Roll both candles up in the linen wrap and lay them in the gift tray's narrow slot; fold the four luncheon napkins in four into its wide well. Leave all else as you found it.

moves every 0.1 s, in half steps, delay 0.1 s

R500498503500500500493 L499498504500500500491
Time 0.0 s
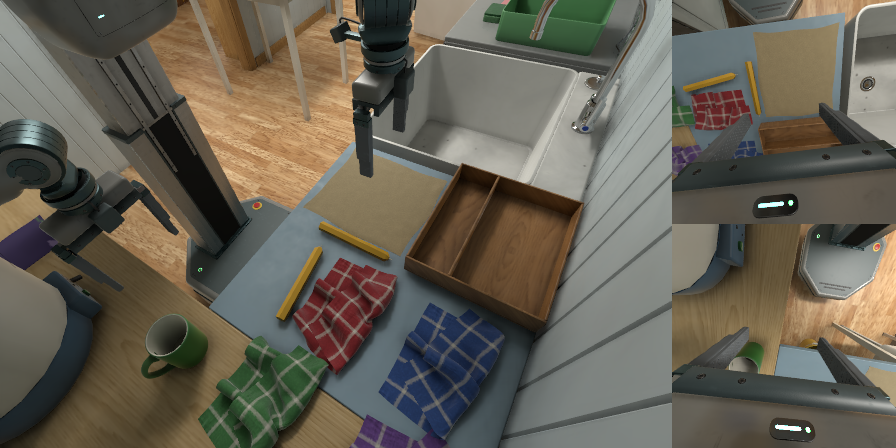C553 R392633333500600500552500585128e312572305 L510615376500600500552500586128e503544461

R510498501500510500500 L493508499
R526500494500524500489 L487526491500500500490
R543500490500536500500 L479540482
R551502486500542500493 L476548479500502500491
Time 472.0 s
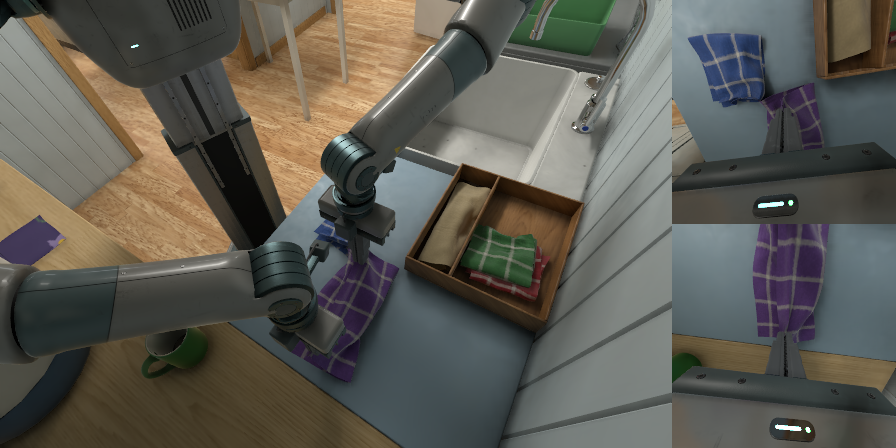C553 R471655295500600500583500445002e392559281 L493656340500600499583500445002e552555392

R465540525e485520503 L468536522
R477536517 L476534516
R489528509 L488528508
R497524503 L497524503
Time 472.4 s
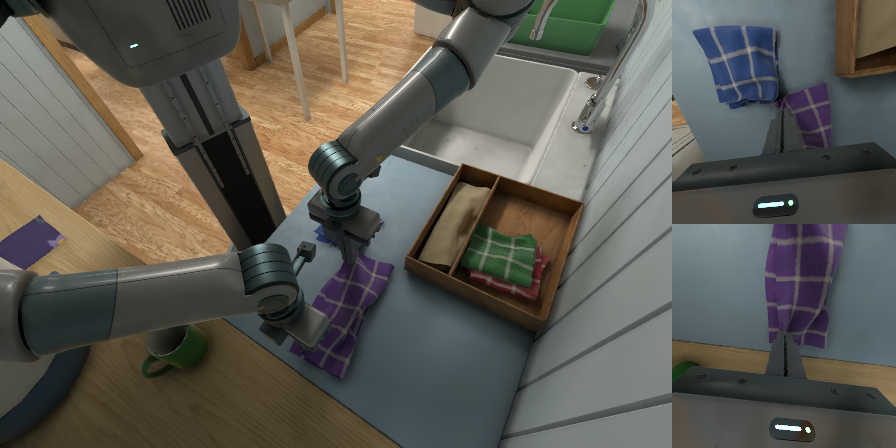C553 R467662298500600500583500445002e390562281 L489662343500600500583500445002e550560391

R504518498 L505518497
R508516497 L510516495
R512514492 L512514492e497500495
R514514493 L514514493
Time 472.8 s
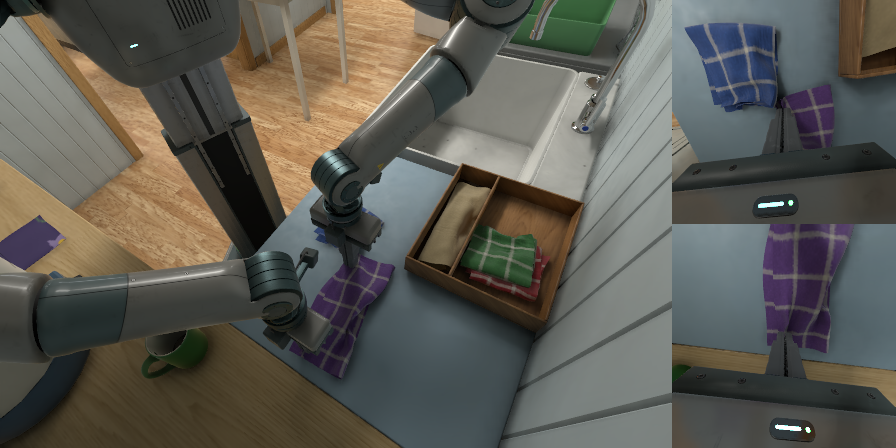C553 R468665298500600500583500445002e391564282 L490665342500600500583500445002e549561391

R511510494 L510510495
hold
hold
hold
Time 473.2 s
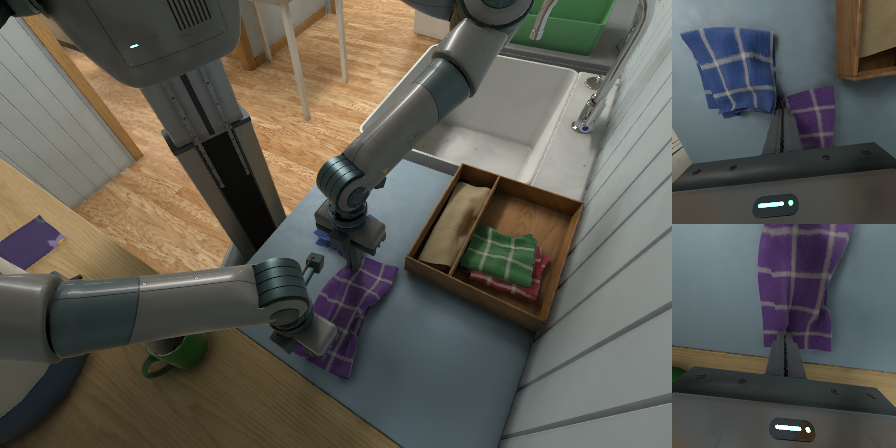C553 R469667297500600500583500445002e392565283 L491667341500600499583500445002e549561391

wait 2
R503472497 L507474498
R508446491 L512448495
R516424485 L520430489
R520422483 L525428487
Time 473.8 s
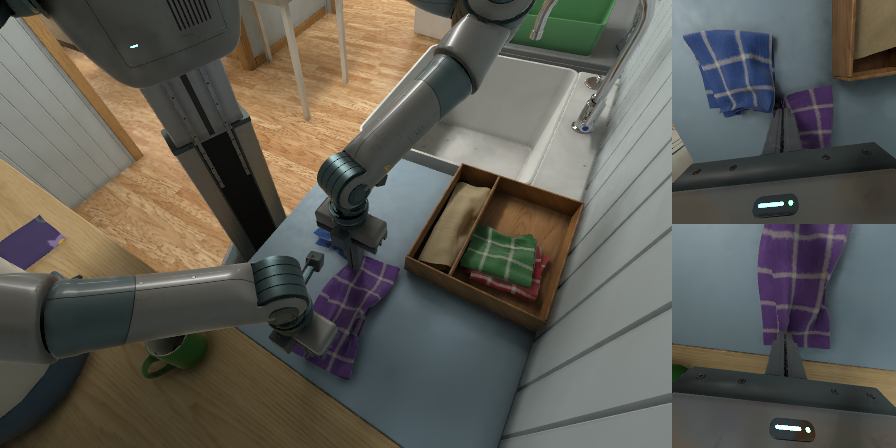C553 R470662296500600500583500445002e392561282 L493662340500600499583499445002e551557392

R528426477 L531430482
R536430473 L538434477
R544436467 L545440473
R551442465 L550444469
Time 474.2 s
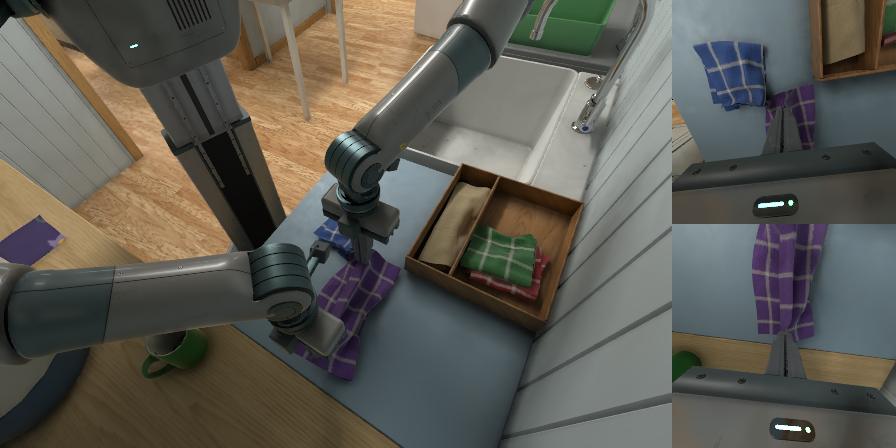C553 R475650292500600500583500445002e396555281 L499651337500600499583500445002e554549393

R554450465 L554452468e509460502
R554458465 L556458466
R557468465 L558466463
R557474465 L557472462
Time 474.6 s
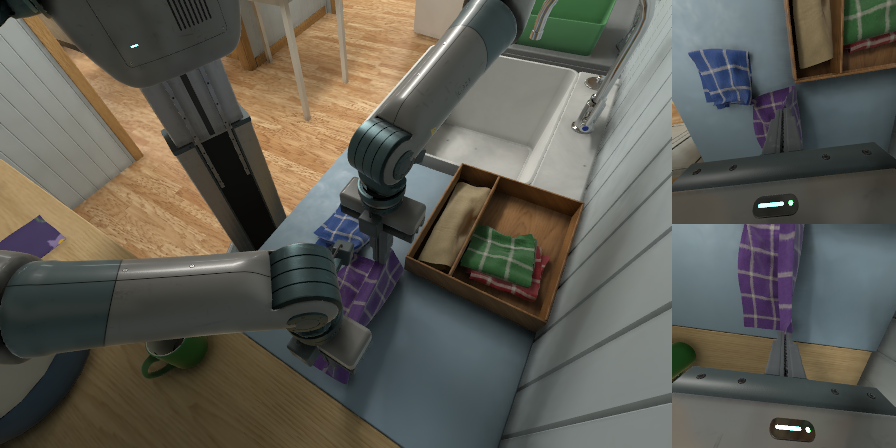C553 R485642285500600500583500445002e404551283 L508643331500600500583500445002e556543395

R539482476 L540482471
R520490489
hold
hold
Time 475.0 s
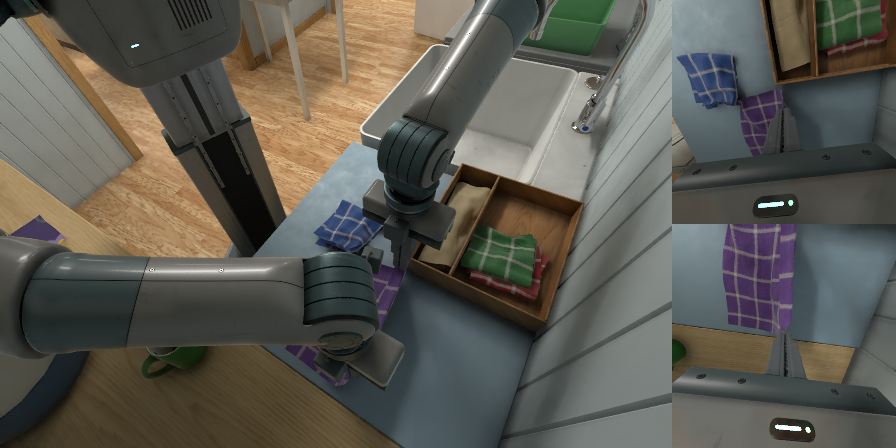C553 R492639281500600500583500445002e409550285 L515640327500600500583500445002e556542395

hold
L499498502
hold
R497502500 L499502502
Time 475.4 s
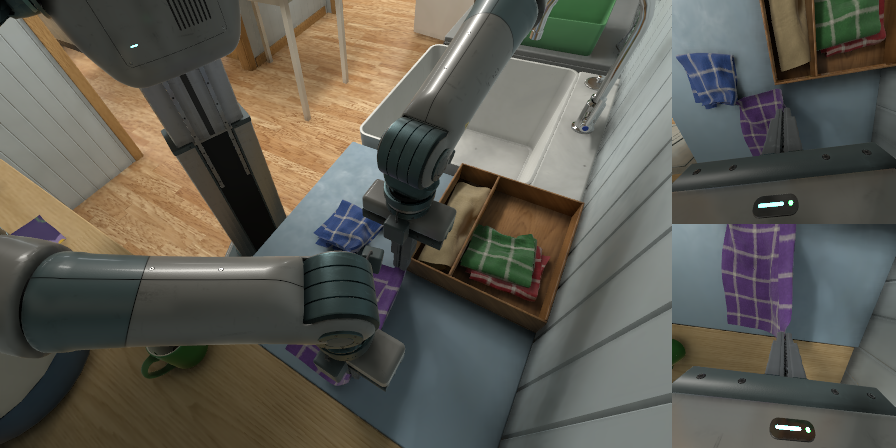C553 R491639281500600500583500445002e408550285 L515640327500600499583500445002e556542395

R496516499 L501516498
R494530498 L502530494
R496536499 L504534493
R496532499 L502530494
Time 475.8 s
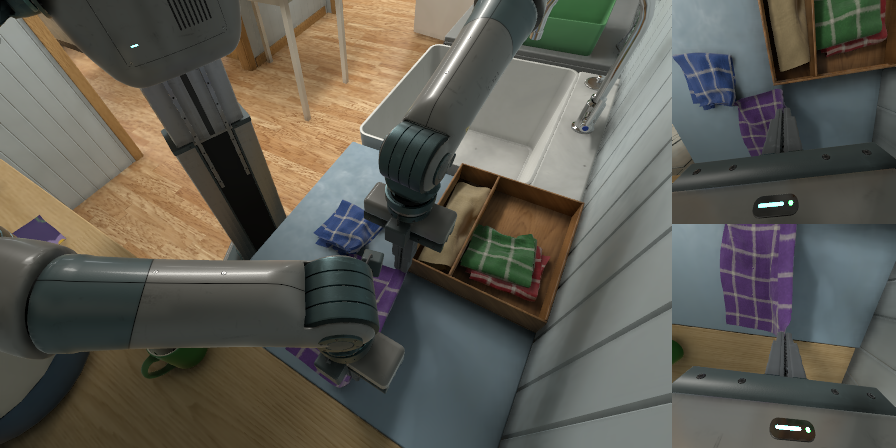C553 R491642281500600500583500445002e409551285 L515642326500600499583500445002e556543394

R497520500 L501520496
R492510503 L496510502
R473496519 L473494516
R450486533 L450484533
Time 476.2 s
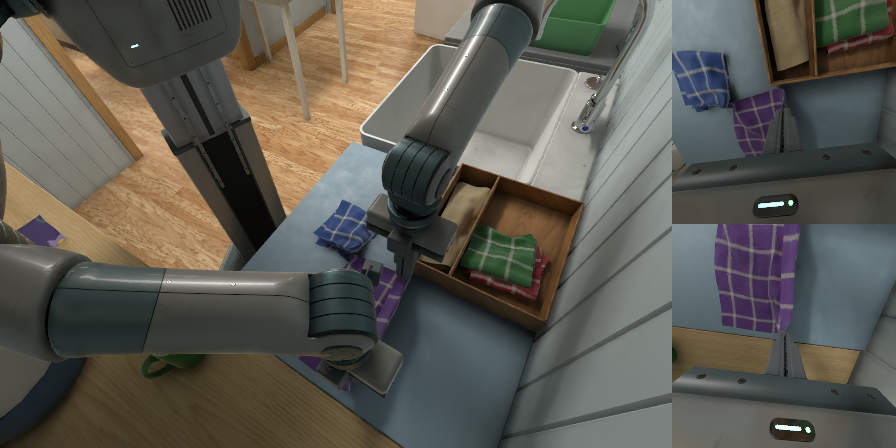C553 R491646281500600500583500445002e408554285 L515647325500600500583500445002e555546394

R440486538 L440484538e497492492
R443494535 L444492534e495498490
R453504530 L455504527
R459512526 L461512524
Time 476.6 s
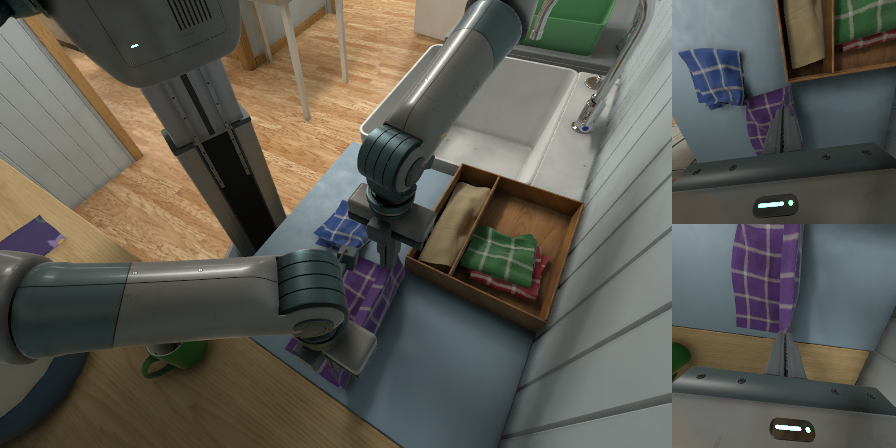C553 R482645287501600500583499445002e399553282 L506645331500600499583499445002e555545393

R463516524 L465518525
R462520525 L463520524
R459524526 L461524527
R458530527 L459528526
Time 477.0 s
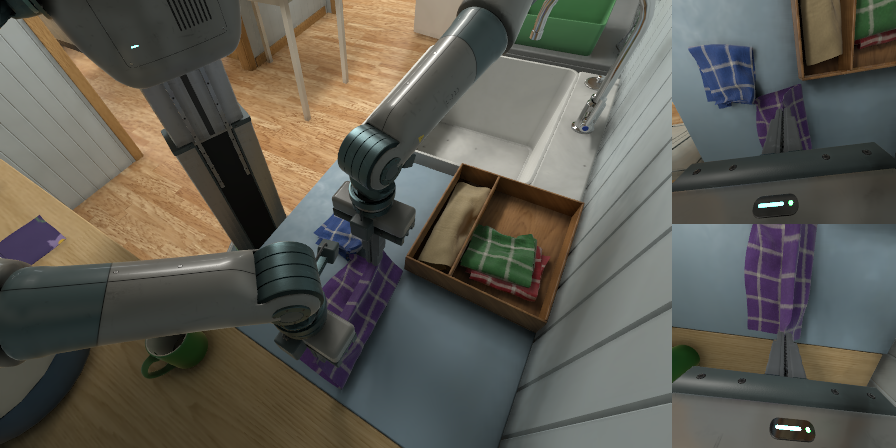C553 R476648291500600500583500445002e394555280 L501648335500600499583500445002e554549392

R457536529e476516498 L455534527
R455540530 L454538529
R455544530 L455542530
R457544529 L460542529
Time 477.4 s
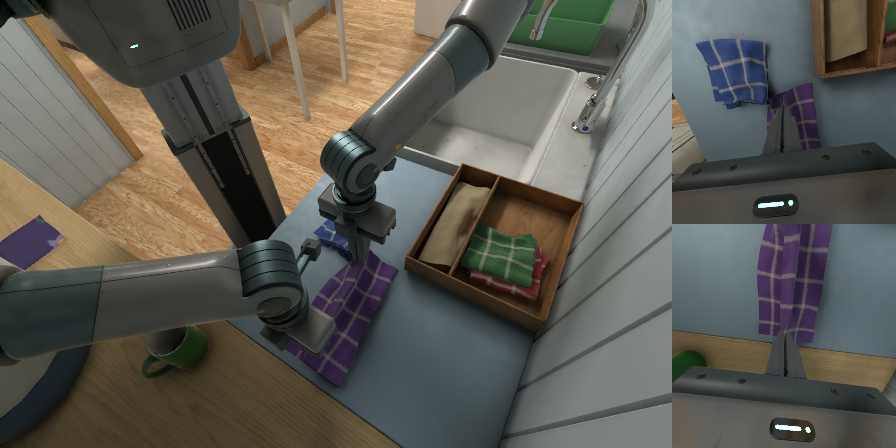C553 R469654295500600500583500445002e389558280 L493654339500600499583499445002e552554391

R465542522 L468540522
R476538516 L476536516
R488530508 L488530508
R499522502 L499524502e492510493
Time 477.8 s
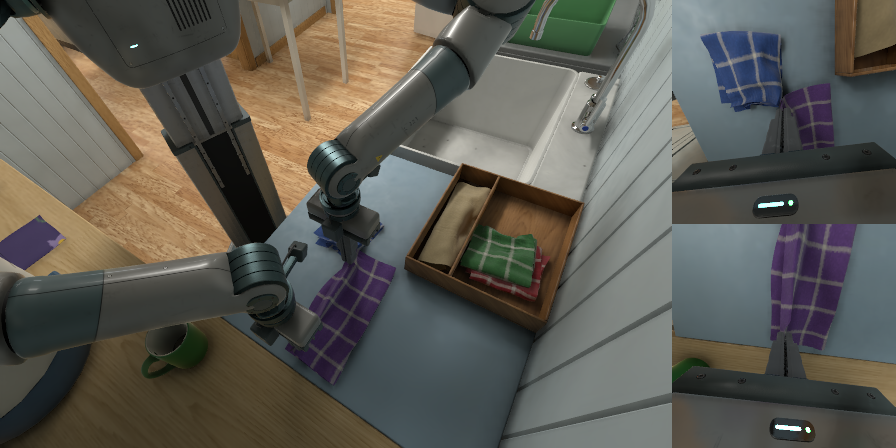C553 R463662299500600500583500445002e387562280 L488661343500600500583500445002e549560390

R506518500 L505518497e494504495
R508516497 L510516495
R511514494 L512514495
R512514492 L514516493
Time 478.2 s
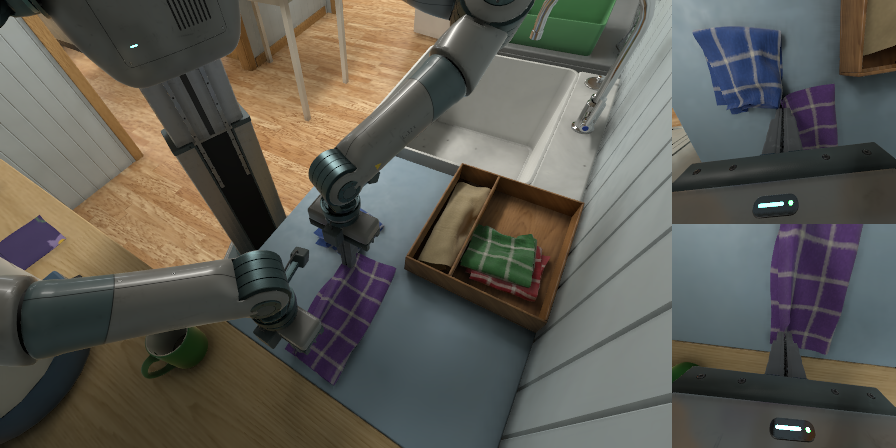C553 R464665298500600500583500445002e388564281 L489665342500600500583500445002e549561390

R510508495
R505504497
hold
hold
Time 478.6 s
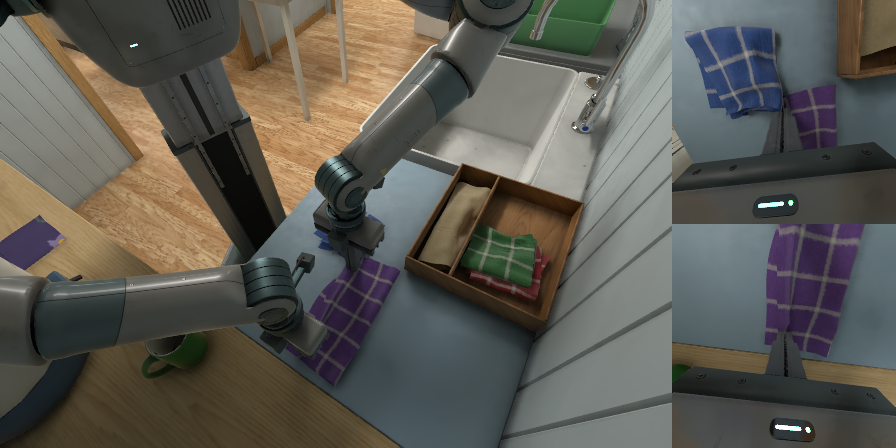C553 R466667297500600500583500445002e389564282 L491667341500600500583500445002e549561390

hold
R499502502 L500502500
R499506502500500500505 L498506499500500500505
L497506500
R497504503500500500507 L496502502500500500505
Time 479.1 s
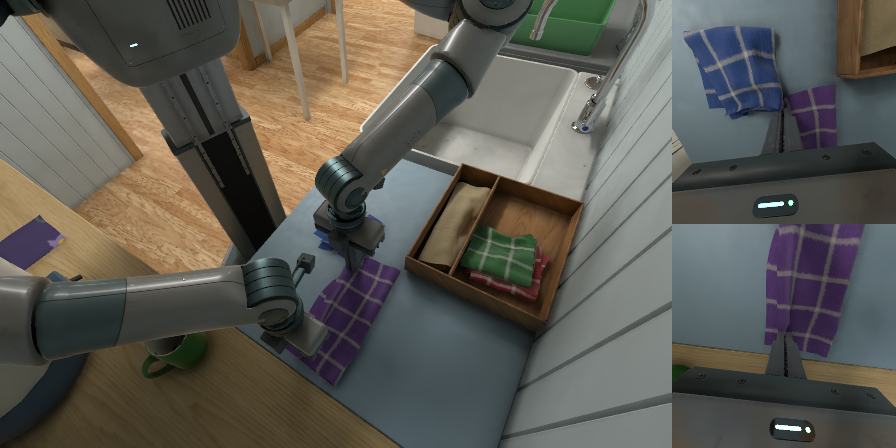C553 R466667297500600500583500445004e389565282 L491667341500600500583500445004e549562390

L495502503
R496502505500500500504 L495502503500500500504
R493502505 L493502505
R492502506500500500504 L492502506500500500504
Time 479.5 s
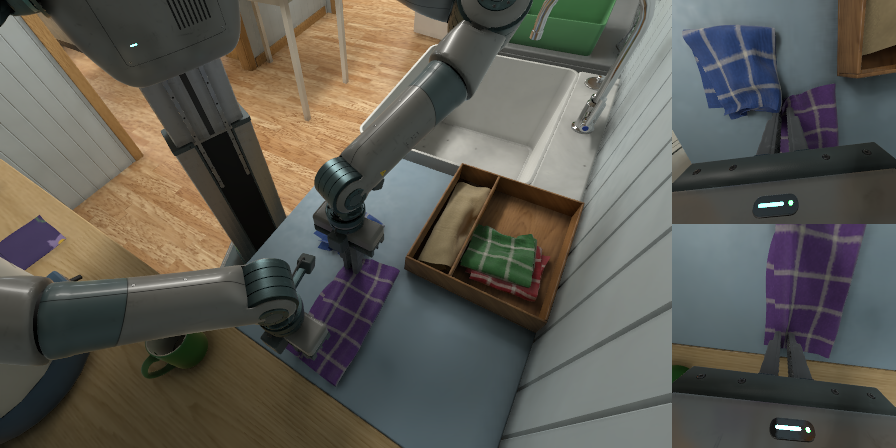C553 R466667297500600500583500445012e389565282 L491667341500600500583500445011e548562390

R491502508 L491502508
R489502506500500500505 L491502508500500500504
R489502506 L491502508
R489502506500500500504 L492502506500500500504
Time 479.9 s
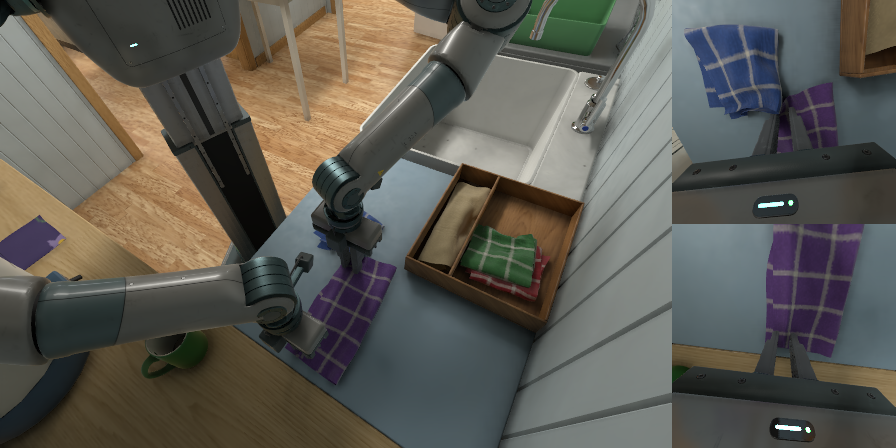C553 R465667298501600500583499445020e388565282 L490667342500600499583499445019e548562390

R491502508 L492502506
R492502506502500501505 L493502505500500500504
R493502505 L493502505
hold
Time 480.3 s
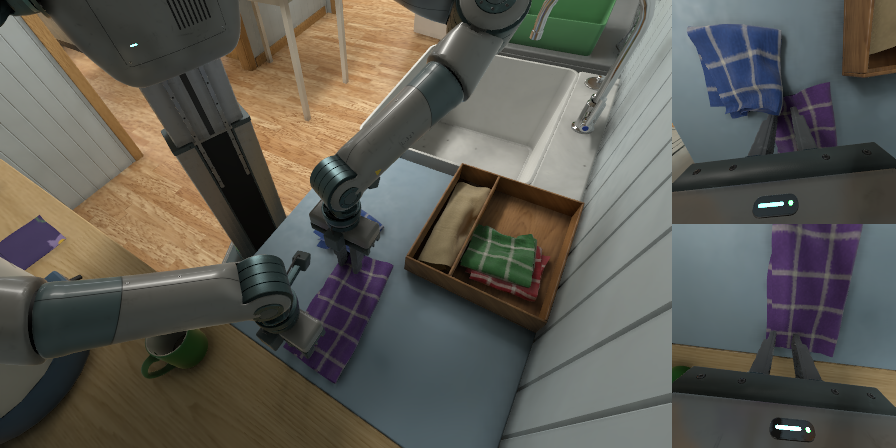C553 R464667298500600500583500445029e388565282 L489667342500600500583499445026e548562390

R495502503500500500500
L496500502
R496496505500496500500 L496494502
R497490503500490500500 L496484502
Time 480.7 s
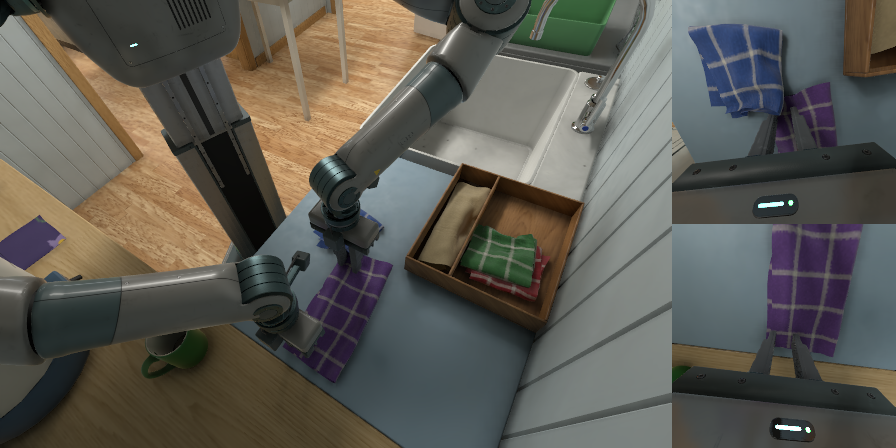C553 R464667299500600500583500445029e387565282 L489667342500600500583499445026e548562390

R499480502500486500500 L496468499
R500468500500484500500 L497450497
R500454500500484500500 L497434495
R500448500500484500500 L497426495
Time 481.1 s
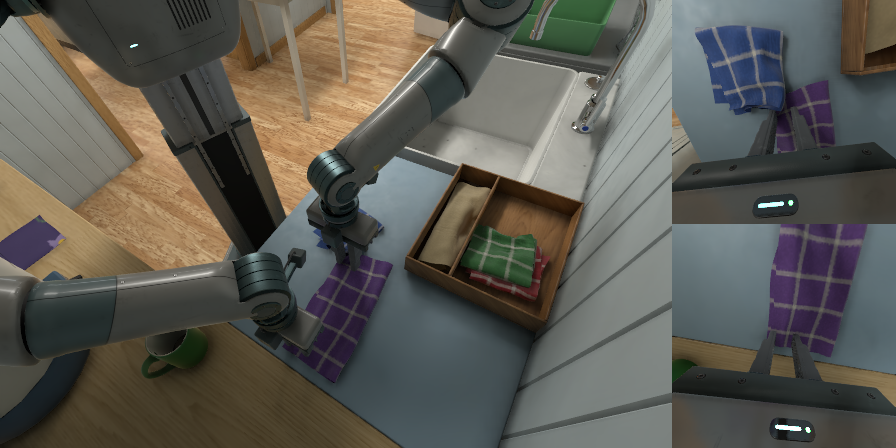C553 R463664299500600500587500452029e387562281 L488662342500600500584499445027e549559390

R500460500 L495442496
hold
hold
hold
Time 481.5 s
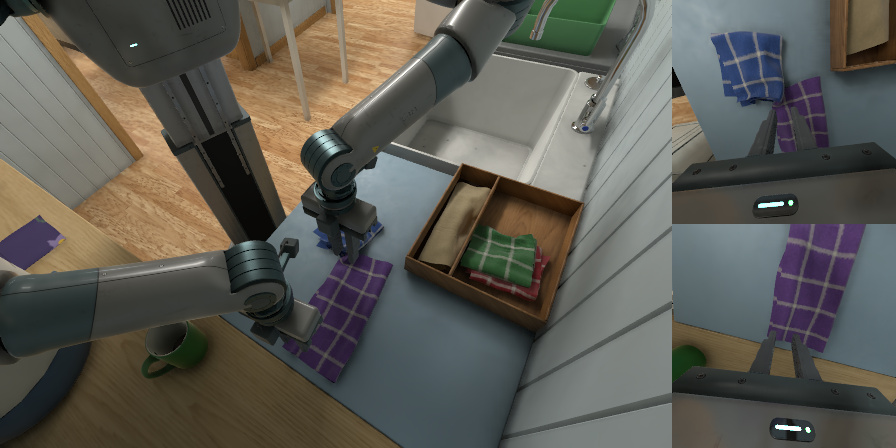C553 R464658298500600500590500457029e387559280 L488653341500600499583499445027e550555389

hold
hold
R502498501500486500500 L495486515e504488501
R504500498500470500500 L494476529
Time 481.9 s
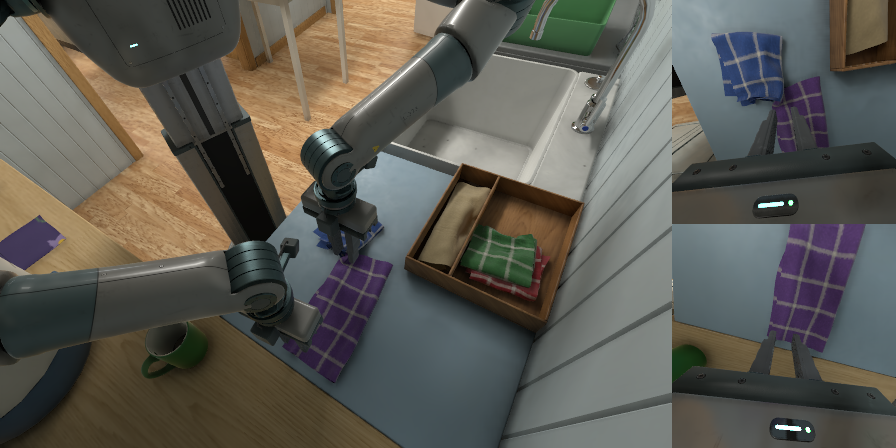C553 R464658298500600500591500458029e387559280 L488653341500600500583500445027e550554389

R507500495500460500500 L491468538
R505500494498456499500 L492468540
R507500495498456499500 L491468538
R505500494500456500500 L491470535
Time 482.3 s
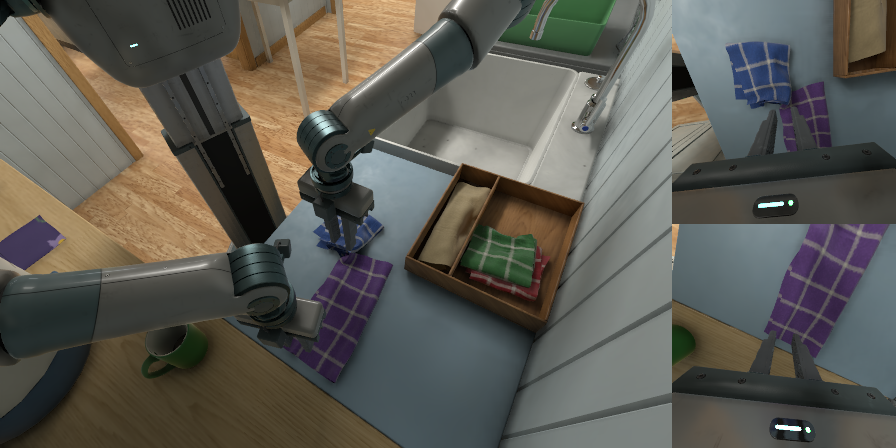C553 R465659297501600500598500481029e388558280 L486648347500600499583499445027e553551392

R505498494500456500500 L492474530
R505498494500456500500 L495478527
R507500495500456500500 L496484520
R507500495500456500503 L495488515
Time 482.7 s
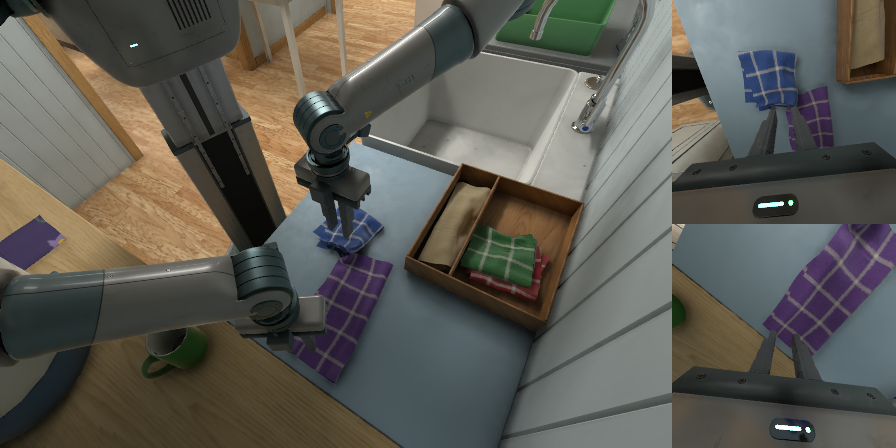C553 R466659296500600500600500507029e390556280 L486644352500600499583499445027e554549393

R505500494500456500500
R505500494498456499500 L498496506
R505500494498456499500
R505500494500456500500
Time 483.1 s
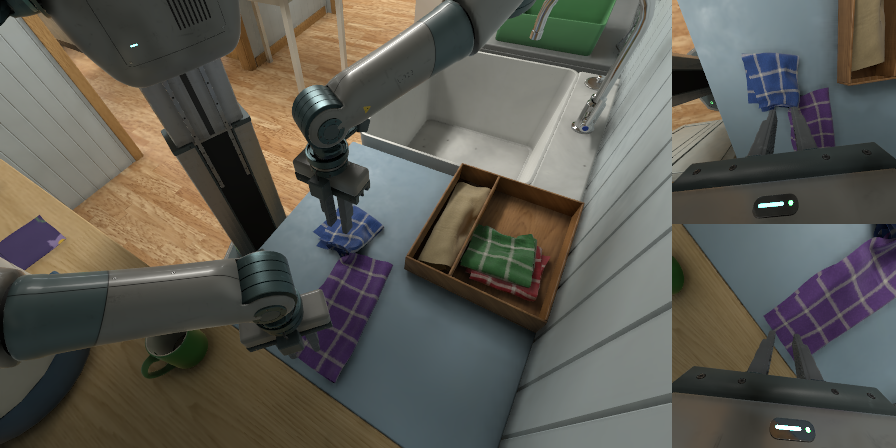C553 R467659295501600500594499533032e391556280 L485643353500600500583499445027e554549394

R507498492500456500500
R508498494500456500500
R508498494498456499500
R505500494500458500500
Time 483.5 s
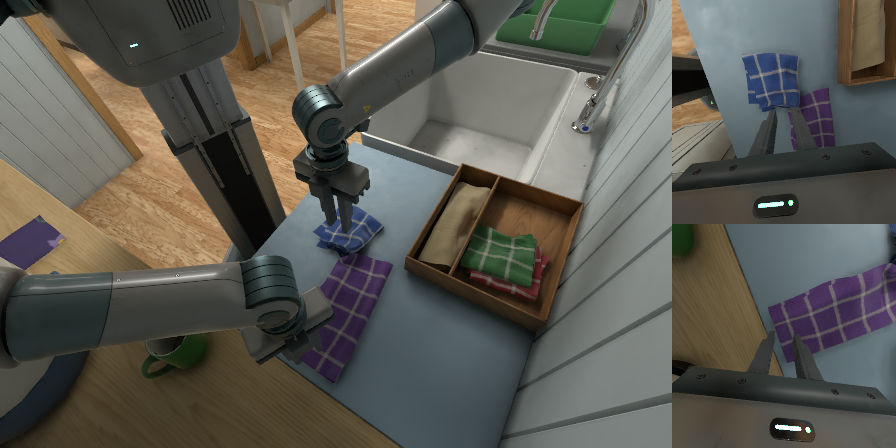C553 R469659293500600500583499556032e393555280 L485643353500600500583500445027e555549394

R505500494500458500500
R505500494500456500500
R505500494498456499500
R505500494498458499500e514492502
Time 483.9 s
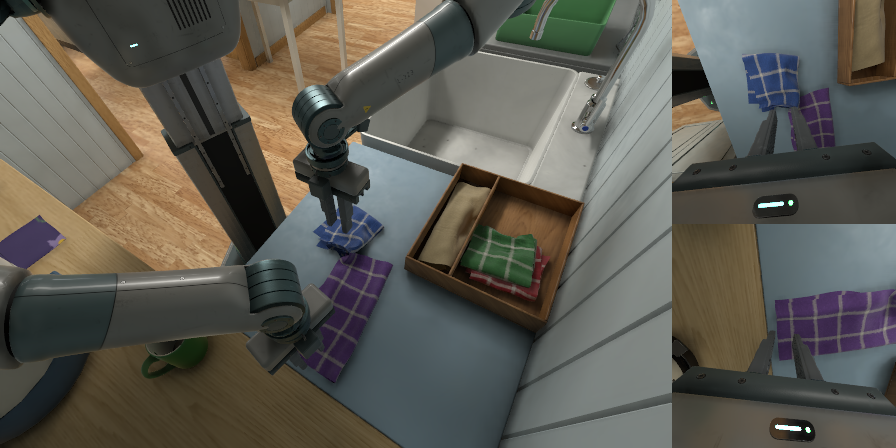C553 R470660292500600500566499575032e394554280 L485643353500600500583500445027e555549394

R503500497500470500500
hold
hold
hold
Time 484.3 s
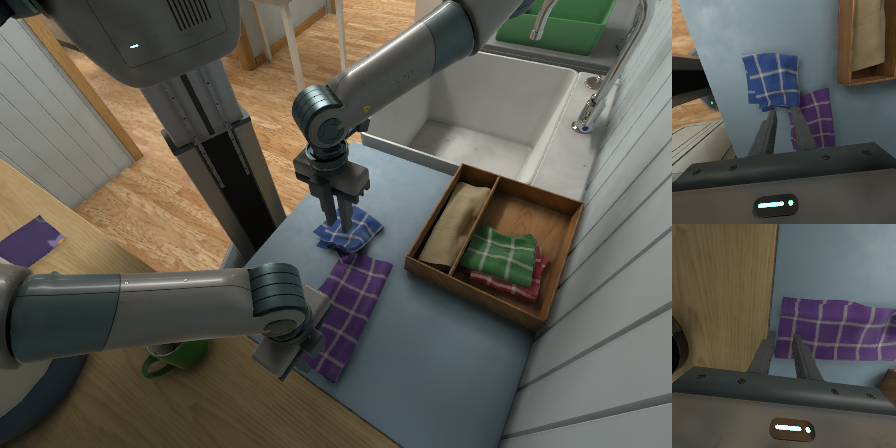C553 R471660291500600501555499583032e395553280 L485643353500600500583500445027e555549394

hold
R495510503501500498500 L516502527
R493524505 L535506554
R490534505503498497500 L552510577e541492581
R495532506 L557510584
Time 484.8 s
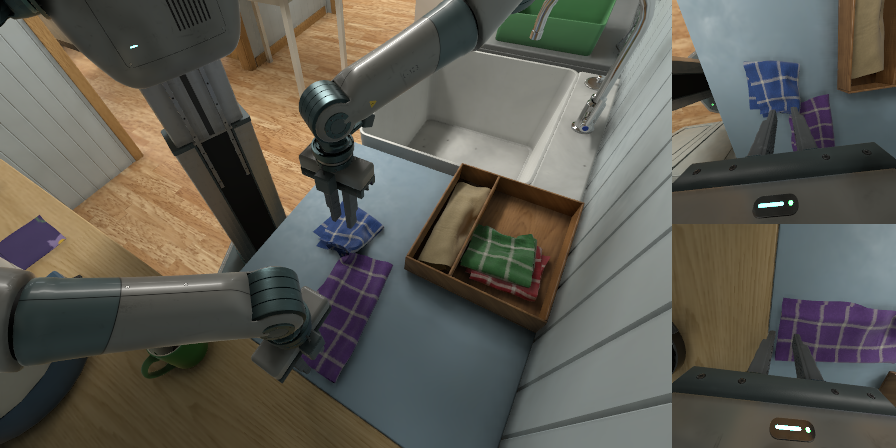C553 R470663292501600502555498584032e395555281 L490644360500600500583499445027e558549401

R496528505503498497500 L557508584
R497524503501498498500 L557510584
R497520500 L556510582
R499514502500500500497 L556510582
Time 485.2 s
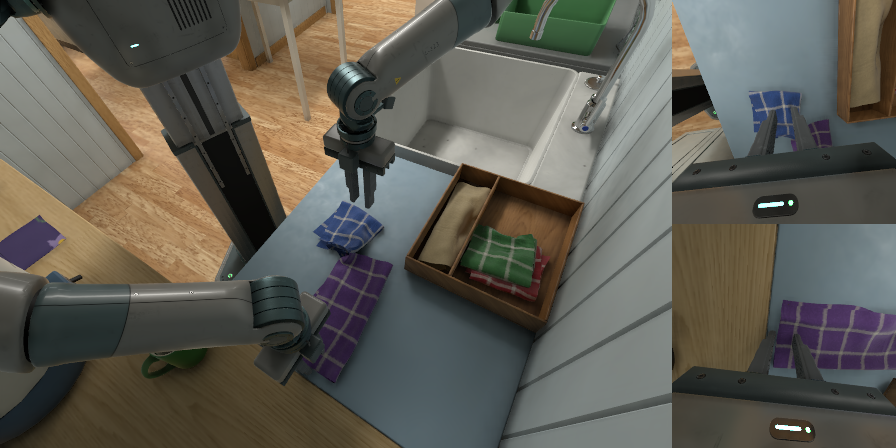C553 R470668292502600503554497584032e394558281 L500646373500600499583499445027e565548419

R499508502 L556510582
R500508503500500500494 L557510581
L557510581e514482607
R499508504500500500495 L556510580
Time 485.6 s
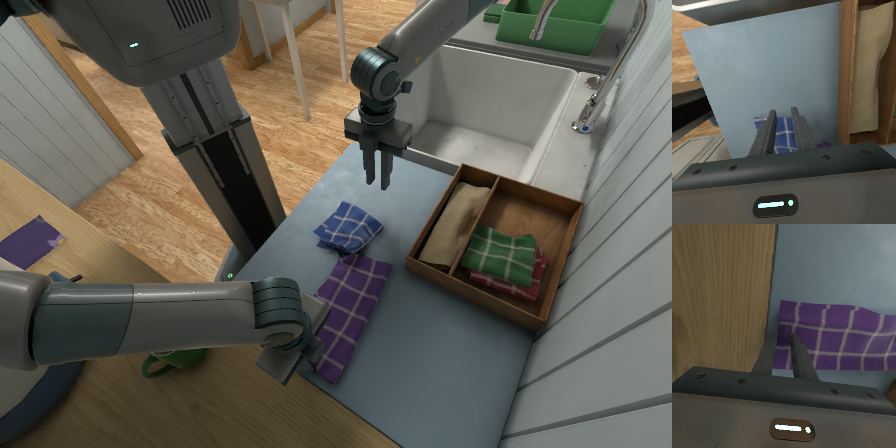C553 R470668292502600503554497584024e395558282 L510648387500600499583500445027e569546438

R500508506 L557508581
R499508504500500500497 L556510580
R499508507 L557508581
R501508508499500502496 L552508577
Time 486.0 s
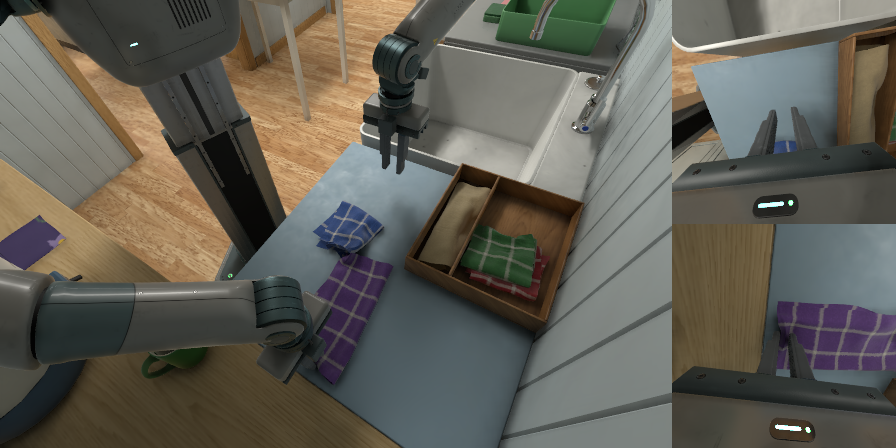C553 R470668293502600503554496584016e395559282 L520650401500600499583500445027e569543458

R502508510 L537506555
R501508508500500500497 L518502528
R499508507500500500500
R499508507500500500497
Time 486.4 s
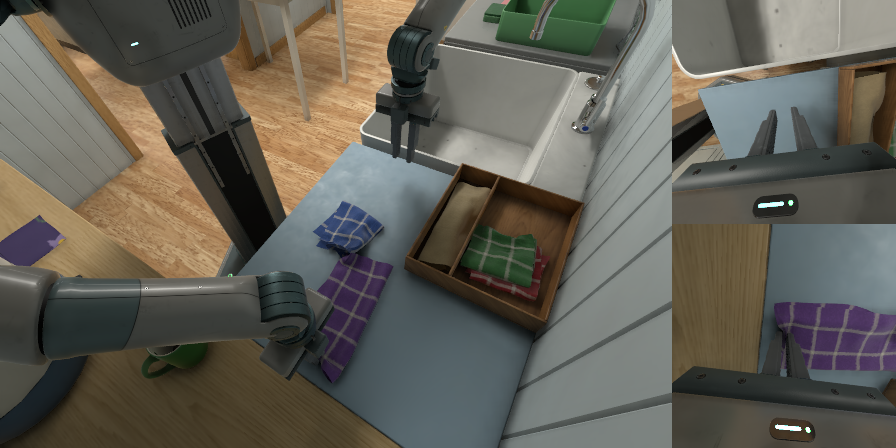C553 R471668294502600503554497584008e396559282 L525651408500600499583500445027e568541468

hold
R499508507
hold
R498506506
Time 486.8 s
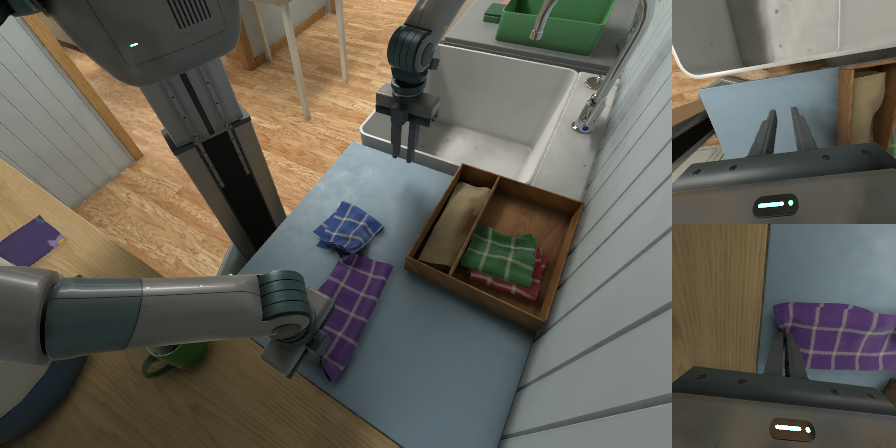C553 R472668295502600502554497584005e397559282 L525651408500600500583500445027e568541468

R498504506500500500490
hold
R497502503
hold
hold
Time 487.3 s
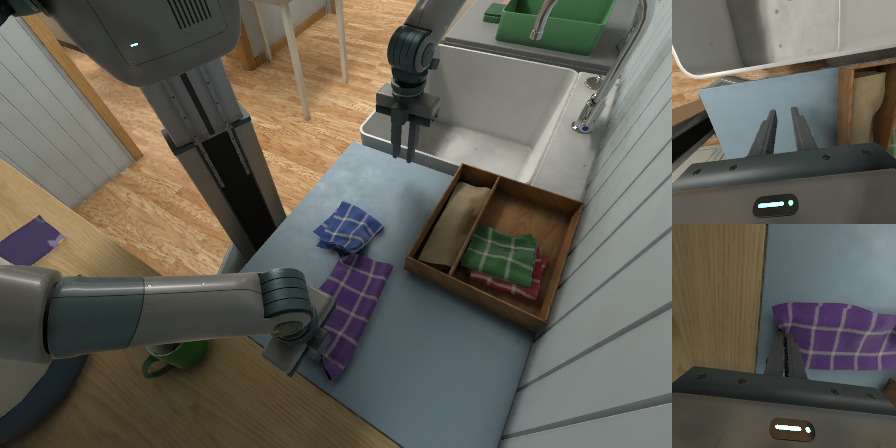C553 R472668295502600502554497584003e397559282 L525651408500600500583500445027e568541468

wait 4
R496484505
R498464509499502502500
R499446510496504502500
R502442513
R505442515
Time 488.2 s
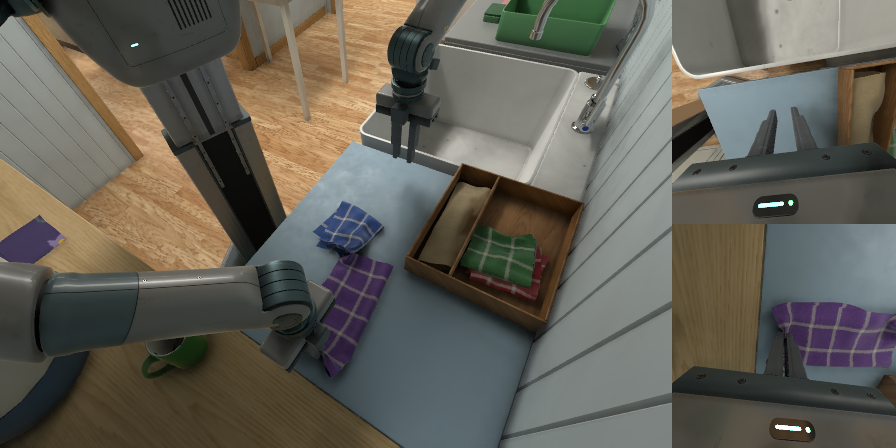C553 R472663296501600502555498584003e397556282 L525651408500600500583500445027e568541468

R509444521499500502500
R512446526
R515450532499500502500
R518452537495500503500
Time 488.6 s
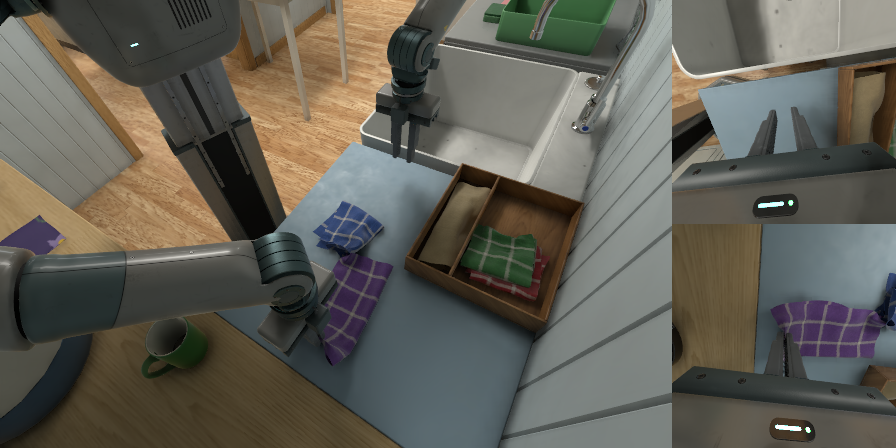C553 R474653300501600500555500583003e399549281 L525651408500600500583500445027e568541468

R520452541489498506500
R523454546485498511500
R525460551484496513500
R527470555483496514500
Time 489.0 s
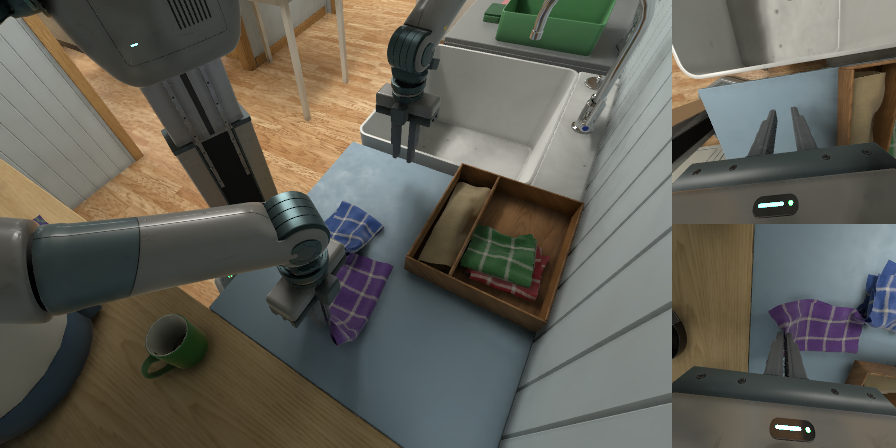C553 R478645306497600494555507584003e408544284 L525651408500600500583500445027e568541468

R525480556480494514500
R525486553478494516500
R527490555478494516500
R527496558478494516500
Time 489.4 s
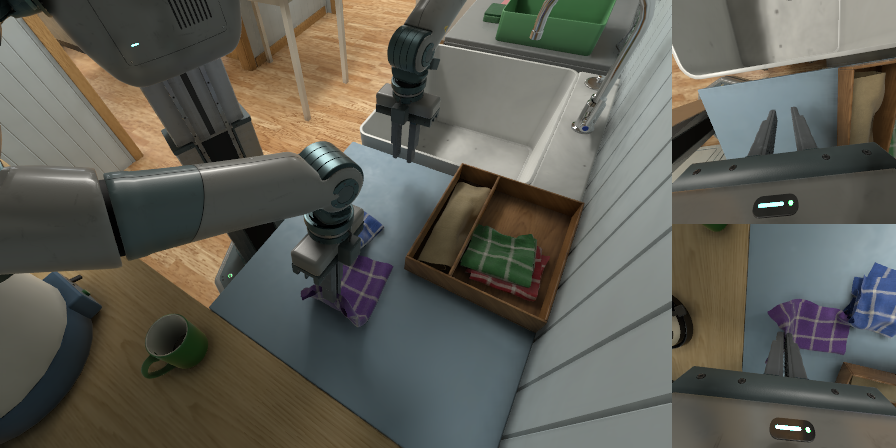C553 R483642316488598483551521584003e424542292 L525651408500600500583500445027e568541468

R527504558478494516500
R527512558478494516500
R527518555480494514500
R525524553480494514500
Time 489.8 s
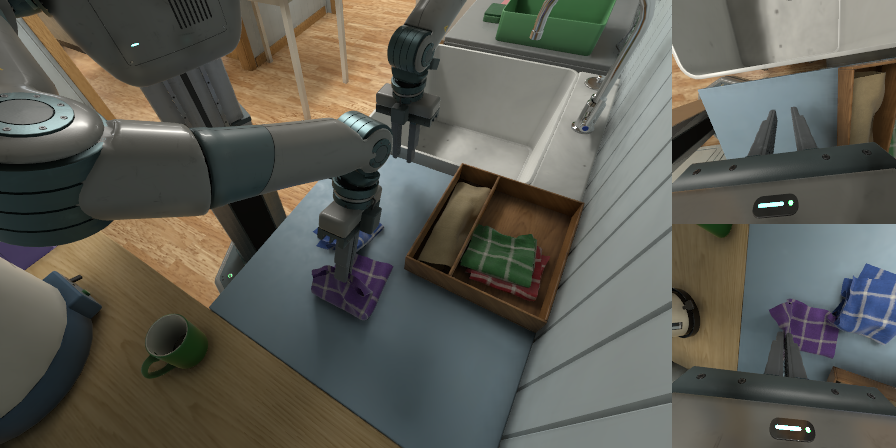C553 R488643325480593470545536582003e439544305 L525651408500600500583500445027e568541468

R523528549481496513500
R522534548484496513500e559548585
R519536543485496511500e543566579
R512528529489496509500
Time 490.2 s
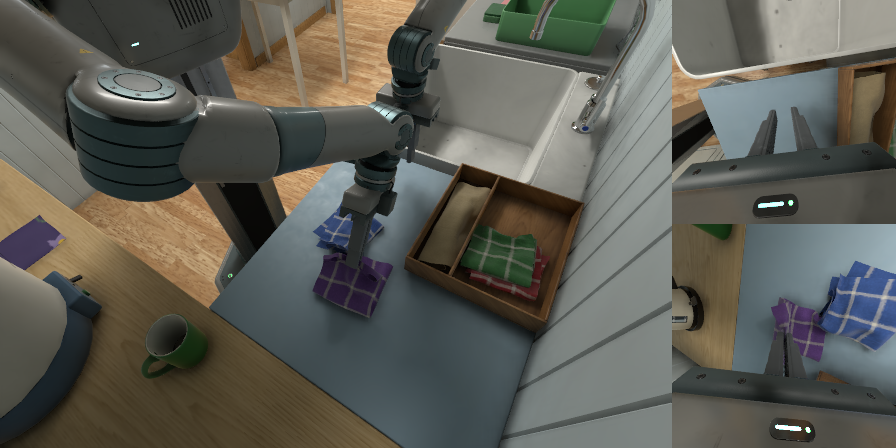C553 R493648334473588460540547579003e449551319 L525651408500600500583500445027e568542468

R505514515
R499504504497498500500
hold
R497498500
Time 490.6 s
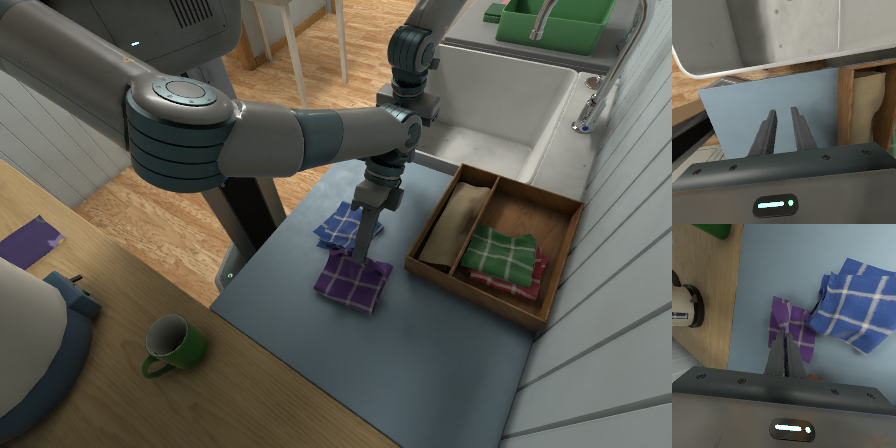C553 R494651337471585457537552577003e450555323 L525651408500600500583500445027e568541467

hold
hold
hold
hold
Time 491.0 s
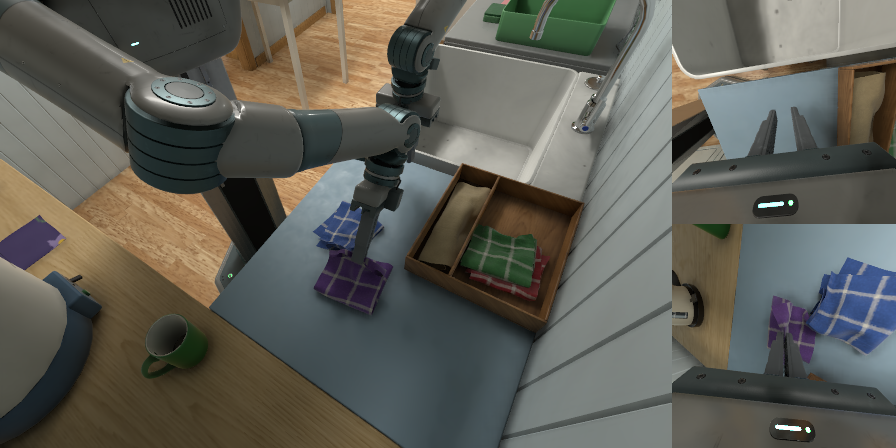C553 R494651336472586457537551577003e450555323 L525651408500600500583500445027e568541468

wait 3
Re493526499
Re483546496
Re477562496
Re474564499
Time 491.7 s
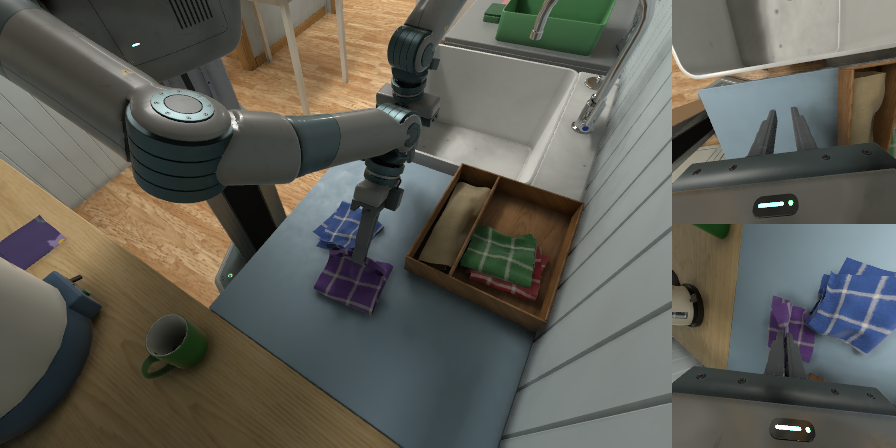C553 R494651337471586457537551578003e448560321 L525651408500600500583500445027e568542468

R500506506497500500500e487558515
R507522517495498503500e506548539
R512534523492498506500
R513538525492496506500
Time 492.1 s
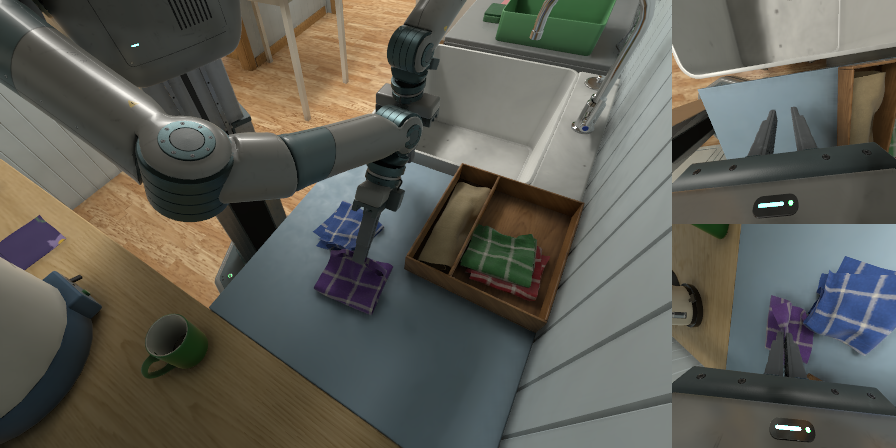C553 R495654338470584455536553577003e447569326 L525651408500600500583500445027e568542468

R511534520493498505500
R507530514
R502526510
R499524504
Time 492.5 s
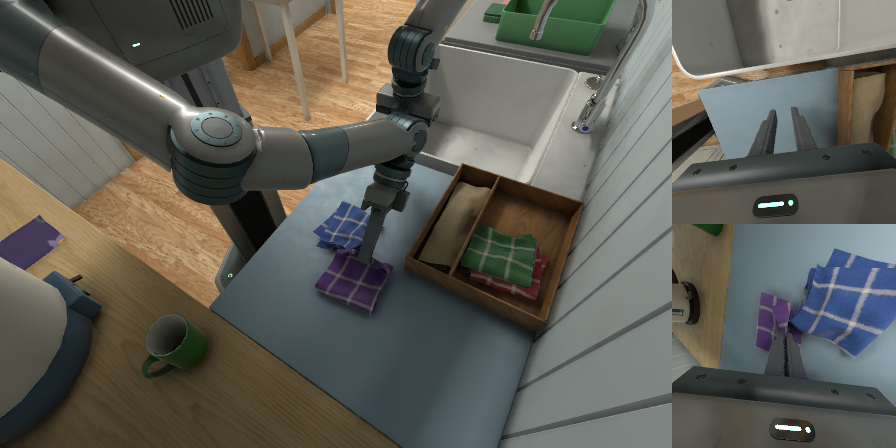C553 R497660341468582453534556575003e450572333 L525651408500600500583500445027e568542468

R499522502
R497520500
R496512499500498500510
R494504495500498500504
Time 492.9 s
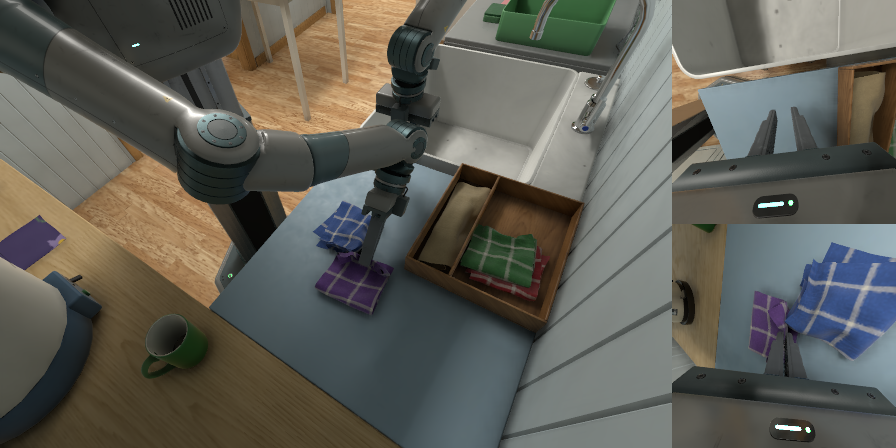C553 R497664341468582453534556575013e450574335 L525651408500600500583500445027e568542468

hold
R494496492500500500506
R494494492500500500512
R494492492
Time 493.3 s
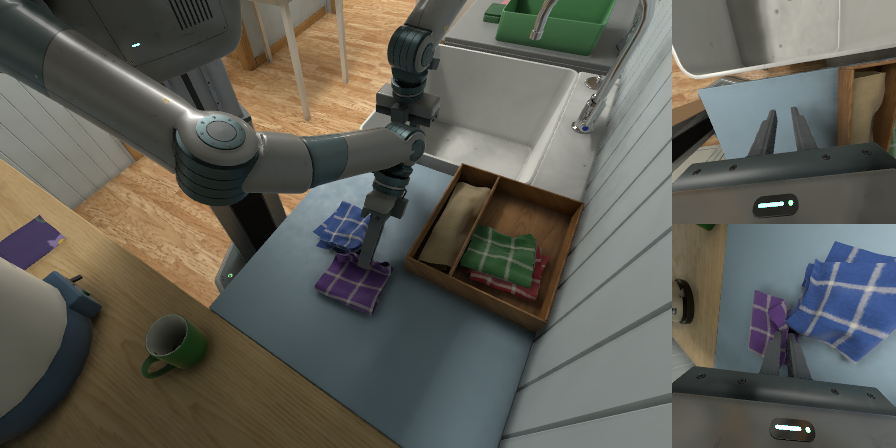C553 R497664340468582453533556576017e450574334 L525651408500600500583500445027e568542468

R494492495498500499505
hold
R496496499
hold
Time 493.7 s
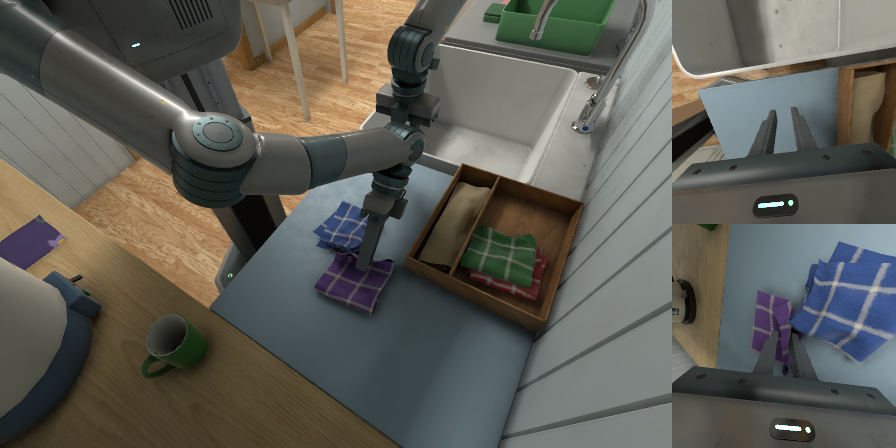C553 R496663339469582452533557575022e449573333 L525651408500600500583500445027e568542468

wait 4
R494496500
hold
hold
R497498500
